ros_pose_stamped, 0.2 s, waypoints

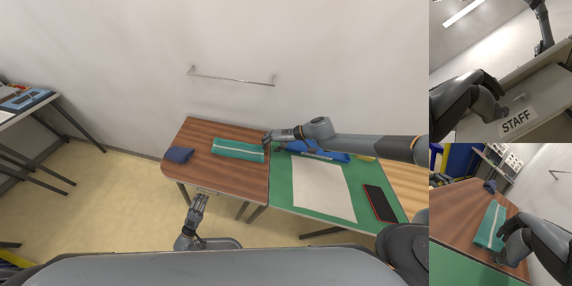R 534 -289 877, 6 12 -99, 40 91 13, 34, tips 17 21 124, 26 72 125, 6 72 124, -15 72 121. L 345 38 720, 90 -42 -11, -10 5 -99, 24, tips 17 -26 123, 25 -67 124, 6 -67 125, -14 -67 121. Base. Head -2 52. Camera 125 -2 1441, 62 -2 -78, -3 -100 0
right_pose: {position: {x: 0.5345, y: -0.2885, z: 0.8766}, orientation: {x: 0.206, y: 0.976, z: 0.064, w: 0.019}}
right_gripper: {position: 0.0341}
right_thumb: {thumb_x: 0.0166, thumb_y: 0.0215, thumb_z: 0.1236}
right_index: {index_x: 0.0258, index_y: 0.0722, index_z: 0.1247}
right_middle: {middle_x: 0.0056, middle_y: 0.0720, middle_z: 0.1245}
right_ring: {ring_x: -0.0148, ring_y: 0.0723, ring_z: 0.1213}
left_pose: {position: {x: 0.3453, y: 0.0379, z: 0.7199}, orientation: {x: -0.400, y: 0.629, z: -0.562, w: 0.359}}
left_gripper: {position: 0.0240}
left_thumb: {thumb_x: 0.0168, thumb_y: -0.0265, thumb_z: 0.1235}
left_index: {index_x: 0.0254, index_y: -0.0672, index_z: 0.1244}
left_middle: {middle_x: 0.0056, middle_y: -0.0668, middle_z: 0.1248}
left_ring: {ring_x: -0.0144, ring_y: -0.0675, ring_z: 0.1212}
base: {forward: 0.0000, left: 0.0000, turn_left: 0.000}
head: {pan: -0.028, tilt: 0.899}

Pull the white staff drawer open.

right_pose: {position: {x: 0.5348, y: -0.2884, z: 0.8765}, orientation: {x: 0.208, y: 0.976, z: 0.066, w: 0.019}}
right_gripper: {position: 0.0333}
right_thumb: {thumb_x: 0.0166, thumb_y: 0.0210, thumb_z: 0.1236}
right_index: {index_x: 0.0254, index_y: 0.0716, index_z: 0.1246}
right_middle: {middle_x: 0.0056, middle_y: 0.0721, middle_z: 0.1244}
right_ring: {ring_x: -0.0144, ring_y: 0.0724, ring_z: 0.1212}
left_pose: {position: {x: 0.3730, y: 0.0271, z: 0.7179}, orientation: {x: -0.400, y: 0.630, z: -0.562, w: 0.356}}
left_gripper: {position: 0.0248}
left_thumb: {thumb_x: 0.0169, thumb_y: -0.0258, thumb_z: 0.1233}
left_index: {index_x: 0.0252, index_y: -0.0674, index_z: 0.1242}
left_ring: {ring_x: -0.0140, ring_y: -0.0675, ring_z: 0.1212}
base: {forward: 0.0000, left: 0.0000, turn_left: -0.001}
head: {pan: -0.033, tilt: 0.900}
